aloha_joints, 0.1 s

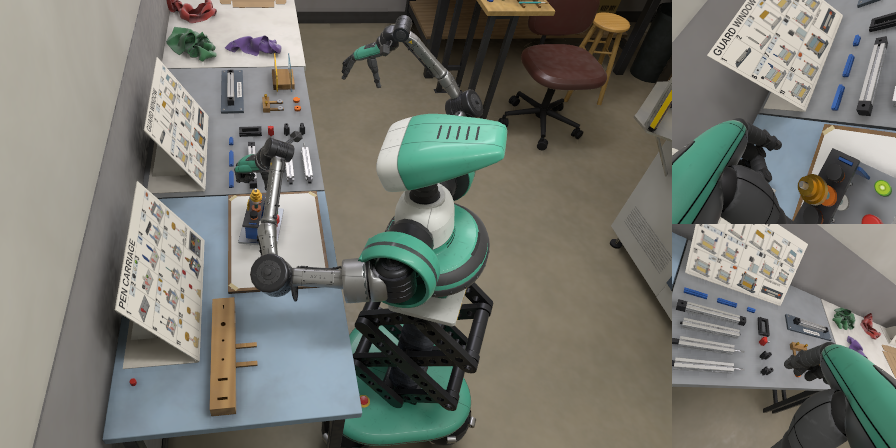R joints 126 93 -71 105 -87 97 -168, 404 -459 329, 0 1 -100, 100 0 0, 96, tips 15 -12 123, 21 106 124, 4 106 125, -13 107 122, -28 104 102. L joints 87 22 -58 100 49 -96 50, 556 0 191, 1 0 -100, -98 21 -1, 70, tips 15 12 123, 16 -102 125, 6 -44 75, -10 -41 66, -21 -39 59. Torso joints 199. Base. Camera -44 1011 1286, 21 -65 -73, -92 -38 6
[1.524, 0.382, -1.015, 1.743, 0.857, -1.676, 0.876, 0.73, 0.015, 0.012, 0.123, 0.016, -0.102, 0.125, 0.006, -0.044, 0.075, -0.010, -0.041, 0.066, -0.021, -0.039, 0.059, 2.192, 1.629, -1.231, 1.835, -1.517, 1.701, -2.927, 1.00, 0.015, -0.012, 0.123, 0.021, 0.106, 0.124, 0.004, 0.106, 0.125, -0.013, 0.107, 0.122, -0.028, 0.104, 0.102, 0.199, 0.000, 0.000, 0.000]

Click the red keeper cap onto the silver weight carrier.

[1.514, 0.418, -0.998, 1.782, 0.871, -1.685, 0.872, 0.66, 0.015, 0.007, 0.124, 0.015, -0.098, 0.125, 0.006, -0.044, 0.075, -0.010, -0.041, 0.066, -0.021, -0.039, 0.058, 2.192, 1.629, -1.230, 1.836, -1.517, 1.702, -2.925, 1.00, 0.015, -0.012, 0.123, 0.021, 0.106, 0.124, 0.004, 0.106, 0.125, -0.013, 0.107, 0.122, -0.028, 0.104, 0.102, 0.199, 0.000, 0.000, 0.000]
